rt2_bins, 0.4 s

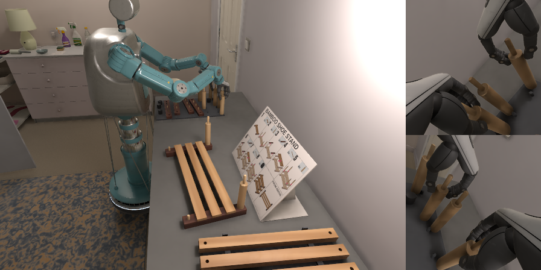R 613 -25 131, 0 0 -100, 83 55 0, 23, tips 15 28 125, 21 65 126, 4 65 126. L 598 110 132, -1 0 -100, -98 18 1, 23, tips 15 -28 125, 21 -66 126, 4 -65 125. Base. Camera 224 -1379 767, 16 82 -55, 98 -19 0

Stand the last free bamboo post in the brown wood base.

0 128 128 128 128 128 128 240 129 132 126 128 125 127 128 127 127 128 128 128 128 128 128 240 128 123 127 128 131 128 128 129 128 128 128 128
